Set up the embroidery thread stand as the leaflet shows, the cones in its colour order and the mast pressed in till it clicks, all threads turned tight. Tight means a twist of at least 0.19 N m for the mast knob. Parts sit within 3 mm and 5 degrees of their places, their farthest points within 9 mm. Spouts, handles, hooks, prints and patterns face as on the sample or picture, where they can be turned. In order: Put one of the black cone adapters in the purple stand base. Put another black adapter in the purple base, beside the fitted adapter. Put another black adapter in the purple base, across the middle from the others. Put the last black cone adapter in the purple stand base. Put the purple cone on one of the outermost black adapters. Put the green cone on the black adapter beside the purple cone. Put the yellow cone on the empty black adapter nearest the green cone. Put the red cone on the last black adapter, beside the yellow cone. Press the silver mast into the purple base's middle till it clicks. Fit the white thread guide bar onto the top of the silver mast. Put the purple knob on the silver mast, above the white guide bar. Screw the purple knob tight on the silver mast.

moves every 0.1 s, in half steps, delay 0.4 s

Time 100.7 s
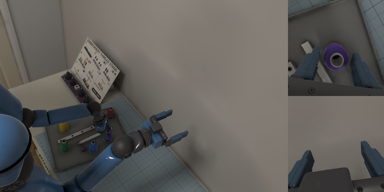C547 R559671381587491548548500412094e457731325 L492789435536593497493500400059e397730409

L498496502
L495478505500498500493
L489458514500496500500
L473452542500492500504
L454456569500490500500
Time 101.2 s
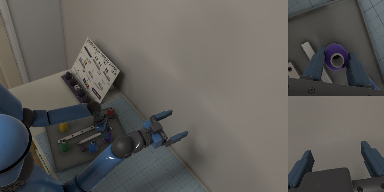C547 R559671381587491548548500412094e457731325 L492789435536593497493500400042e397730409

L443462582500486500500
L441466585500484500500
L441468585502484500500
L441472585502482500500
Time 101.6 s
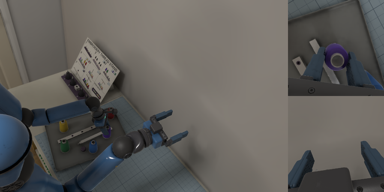C547 R559672381587491548548500412094e457731325 L489781440536593499496500400042e395730409

L441474585500480500500
L440474587500480502500
L440474587500480502500
L440478589502480500500
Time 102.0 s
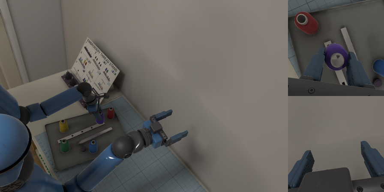C547 R559671381587491548548500412094e457731325 L475773460536593503509500400042e389731413

L440480589502478500500
L438480589500478500500
L438480587500478500500
L438482587502478500500
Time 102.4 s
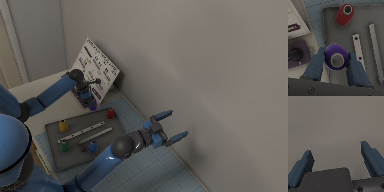C547 R559671381587491548548500412094e457731325 L463768477535593507522499402042e388730417

L438484589502478502500
L438486589500480502500
L438486589500480500500
L438488589502480500500
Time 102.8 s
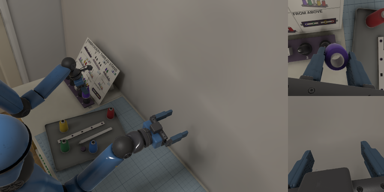C547 R559671381587491548548500412094e457731325 L448763499534593514540499408042e387728426

L438490589502480500500
L438492589500482500500
L438494589500482500500
L438500587502484500500
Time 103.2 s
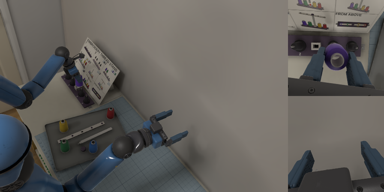C547 R559672381587491548548500412094e457731325 L436761516531593518552499414042e386725434

L441512585502486500500
L446524576502488500500
L463534550502490500500
L482540521
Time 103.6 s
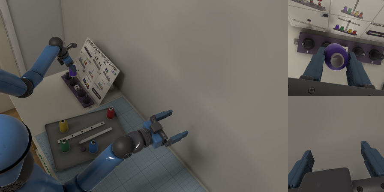C547 R559671381587491548548500412094e457731325 L421759538528593523565499424042e383717450

L495526505
hold
hold
hold
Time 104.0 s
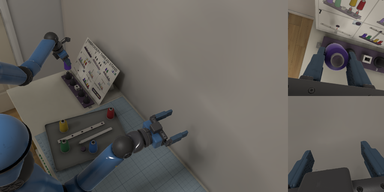C547 R559671381587491548548500412094e457731325 L410766552526593525571500429042e381711458

L502516498498500500500
L504534501
L502542500
L500542500
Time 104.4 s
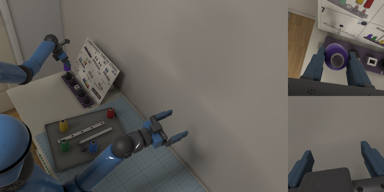C547 R559672381587491548548500412094e457731325 L410768552526593526571500429042e381711458

L500544500
L500544500
L500538498
L500530498
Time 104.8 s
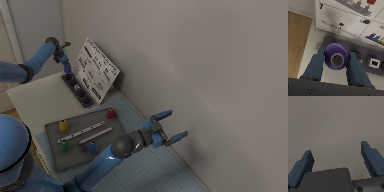C547 R559672381587492548548500412094e457731325 L411775552526593525571499429042e381710460

L500516500
hold
hold
hold
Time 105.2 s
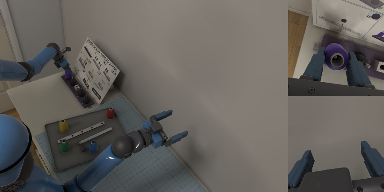C547 R559671381587491548548500412094e457731325 L411784552526593525571499429042e382707462

L500502500498500502512
hold
L500502498500500500500
hold
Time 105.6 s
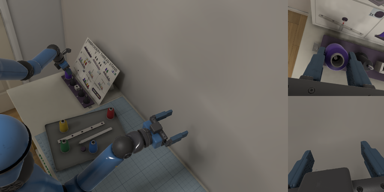C547 R559671381587491548548500412094e457731325 L411786552526593525571500429042e382707462

hold
L500498502
L500494500
L498472500
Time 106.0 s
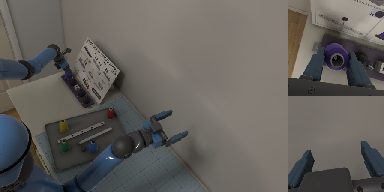C547 R559672381587491548548500412094e457731325 L411786552525594525571500429054e382707462

L501450494
L512444467
L521454435500500500505
L529464414
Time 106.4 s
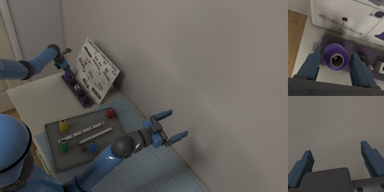C547 R559672381587491548548500412094e457731325 L411785552525594524571500429054e382707463

L534474406
L542478406498500500500
L552480409
L564480420
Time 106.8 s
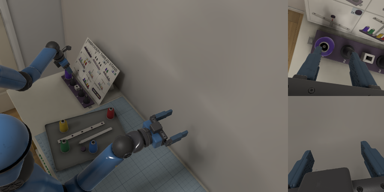C547 R559671381587491548548500412094e457731325 L414774543525593525571500429055e382716452

L573478427
L580476435498500502500
L582478437
L565486426498502500500
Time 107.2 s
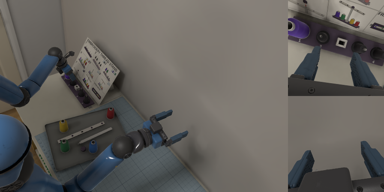C547 R559671381587491548548500412094e457731325 L426768521525594525571500429059e383726433

L542494410498506500500
L521500398498516502500
L508504394498528502500
L496508394498534502500
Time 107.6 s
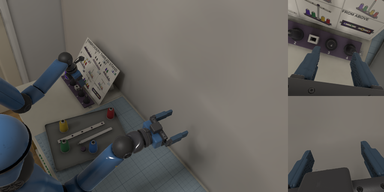C547 R559672381587492548548500412094e457731325 L442764506524594524571500429059e387728426

L488510394498536502500
L486512394498536500500
L481514395498534500500
L477514397498534500500
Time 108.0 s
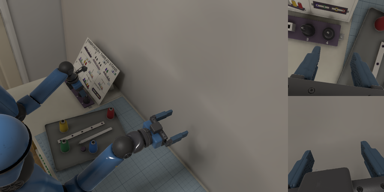C547 R559671381587491548548500412094e457731325 L445764486526595519560500420059e384731416

L475514396498532498500
L475514396500532498500
L475514396500530498500
L475516398498528498500
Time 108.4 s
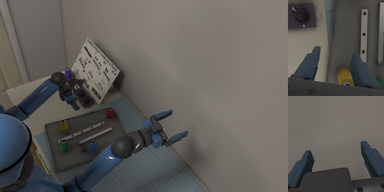C547 R559672381587491548548500412094e457731325 L441767460530595510533500406059e370734399

L475516398498526498500
L476518401501524496500
L480520405501522496500
L486524425500516498500
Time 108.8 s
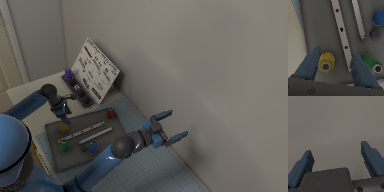C547 R559671381587491548548500412094e457731325 L436770440533594504514500401059e359733389

L494526450498510500500
L500518476498506500500
L501508492
hold
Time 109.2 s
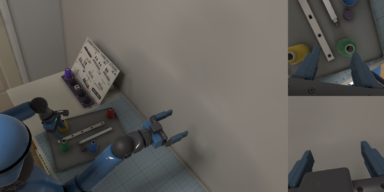C547 R559671381587491548548500412094e457731325 L432774419535594499496500400059e342728383

hold
L509514497
L515528494500498498500
L517536495
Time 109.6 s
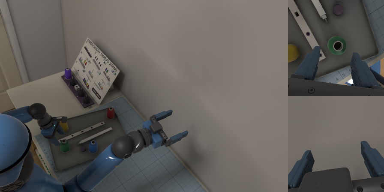C547 R559672381587492548548500412094e457731325 L431778414535594497493500400059e337726385

L516538499
L514532500
L510524500
L504514499
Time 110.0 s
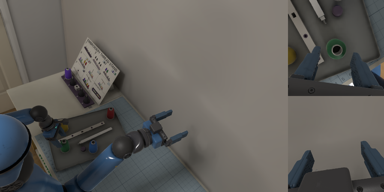C547 R559671381587491548548500412094e457731325 L434782413536593498494500400059e338727386

hold
hold
L500498500500500500478
hold
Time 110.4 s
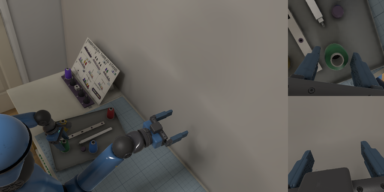C547 R559672381587492548548500412094e457731325 L436788413536593498494500400059e340728388

hold
hold
hold
hold
L498496500500500500493
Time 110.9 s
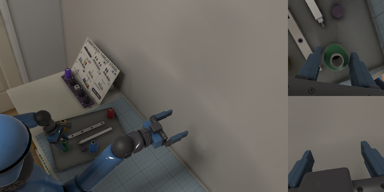C547 R559671381587491548548500412094e457731325 L436788413536593498494500400045e340728388

L500474500500500500504
L501448504
L503428521500496500500
L505418541500490500500
L513434569500486500500
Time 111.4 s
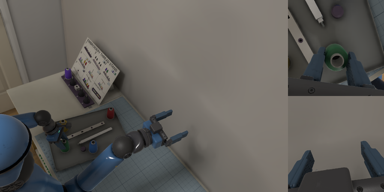C547 R559671381587491548548500412094e457731325 L436788413536593498494500400042e340728388

L516460594500484502500
L518480607500482502500
L520490611500480500500
L517496613502478500500
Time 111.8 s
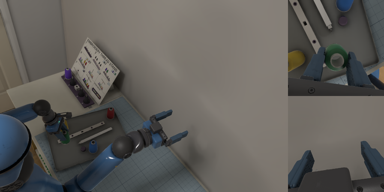C547 R559671381587491548548500412094e457731325 L437772420536593500498500400042e343729387

L513498612502478500500
L511496612502478500500
L509496611502476500500
L505498610502476500500
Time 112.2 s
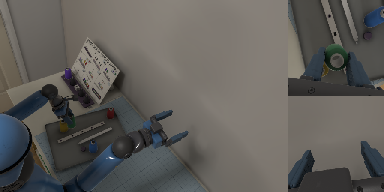C547 R559672381587492548548500412094e457731325 L441768446535593505515499401042e363733392

L501498612500476500500
L499496613500476500500
L495496611502476500500
L489496610502476500500
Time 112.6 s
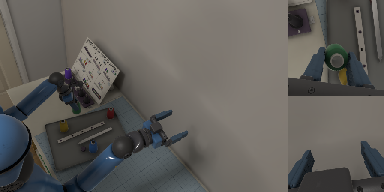C547 R559671381587491548548500412094e457731325 L443767467534593510529500404042e372734401

L485496609502476500500
L479496610502478500500
L474496607500480500500
L466494604500480500500
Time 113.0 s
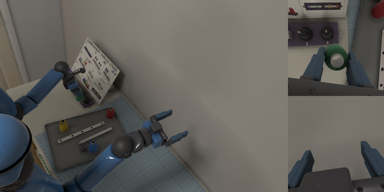C547 R559672381587492548548500412094e457731325 L442767492532593516546500411042e381732415

L457494600502480500500
L444496592502482500500
L436498580502486500500
L447508560502490500500
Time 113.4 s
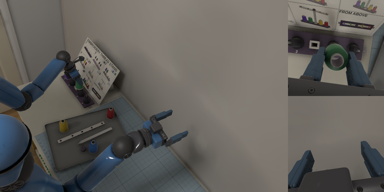C547 R559672381587492548548500412094e457731325 L437766516529594521560499420042e386727431

L463516538500492500500
L483510517
hold
hold
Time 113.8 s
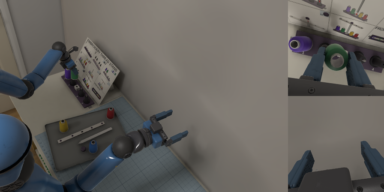C547 R559672381587492548548500412094e457731325 L425766535526593525569500428042e386720444

hold
hold
L498500500
hold
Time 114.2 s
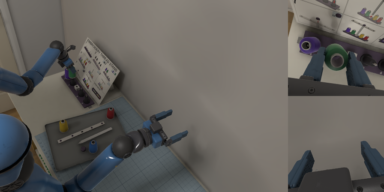C547 R559672381587492548548500412094e457731325 L422768539525593525571500429042e384719447

hold
L500500500
hold
hold
L498514500502500500500
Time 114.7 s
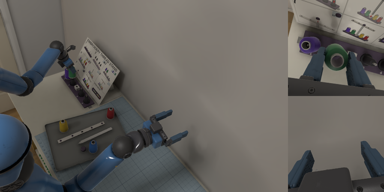C547 R559671381587491548548500412094e457731325 L421768539525593525571500429042e384719447

L498530500
L500540500
L500542500
L500544500
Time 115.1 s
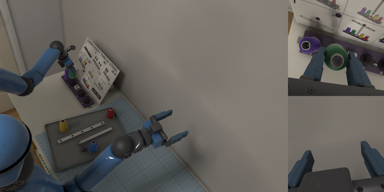C547 R559671381587491548548500412094e457731325 L421769539525593526571500429042e384719447

L500546498
L500540498
L500528500
L500514500
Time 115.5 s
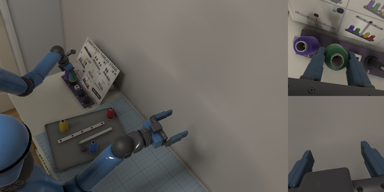C547 R559671381587492548548500412094e457731325 L421778539525593526571500429042e384719447

hold
hold
L498502500500500500512
hold
